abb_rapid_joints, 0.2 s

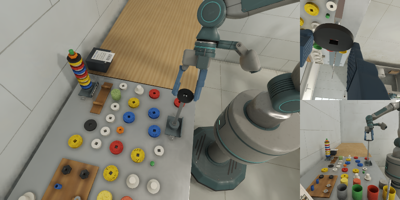R joints -15 1 117 39 69 -102, 370 238 274, -18 56 -81, -98 -19 9, 55. Torso joints 89. Camera 384 591 714, 21 -51 -83, -90 -44 4
MoveAbsJ [-14.5,1.2,117.5,38.9,69.1,-101.8], vmax, fine, tool0;
g_MoveTo 55.3;
Set_torso [89.3];

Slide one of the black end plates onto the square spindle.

MoveAbsJ [-14.5,2.3,119.3,39.5,66.7,-103.7], vmax, fine, tool0;
g_MoveTo 42.5;
